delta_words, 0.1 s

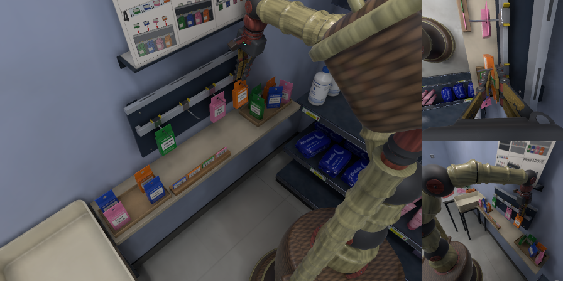R 95 649 859, -12 98 13, -62 -18 76, 8. Base. Camera 935, -3 77 64, 100 3 0

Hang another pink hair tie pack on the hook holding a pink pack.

R right 20 up 3 away 6 tipnear 1 cw 8 open 7 B500500500
